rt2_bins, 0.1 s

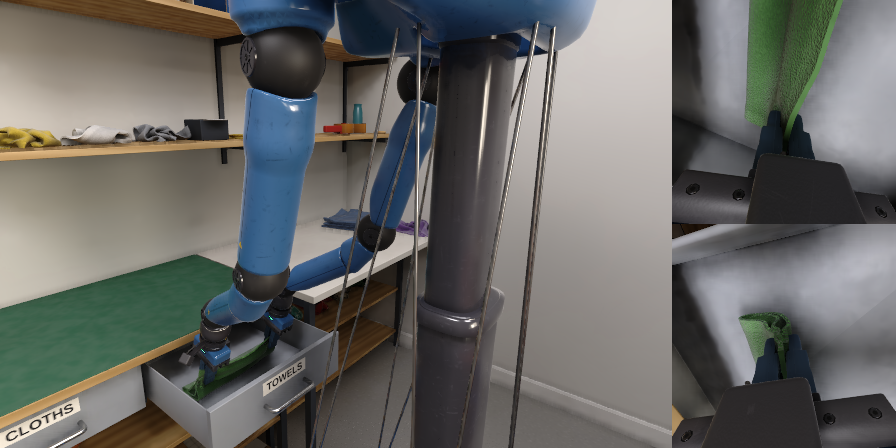R 497 -117 714, 33 -1 -94, -94 2 -33, 11. L 502 108 714, 33 -1 -94, -94 2 -33, 9. Base. Camera -343 644 1383, 59 -77 -25, -79 -61 1

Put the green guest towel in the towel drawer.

0 123 128 124 128 129 128 238 123 128 124 130 130 128 239 128 128 128
